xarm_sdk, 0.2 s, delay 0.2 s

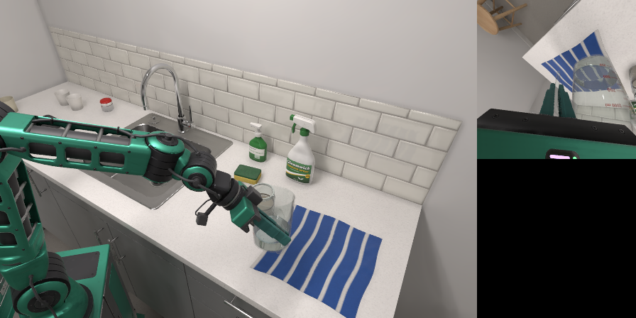R 889 -153 1095, 67 -24 -71, 8 97 -25, 9. Camera 689 -616 1713, 15 78 -60, 98 -20 -2
arm.set_servo_cartesian([889.0, -152.9, 1094.8, -160.6, 41.6, -171.5])
arm.set_gripper_position(62)

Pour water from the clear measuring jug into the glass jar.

arm.set_servo_cartesian([890.8, -147.6, 1116.6, -150.0, 40.0, -164.7])
arm.set_gripper_position(2)
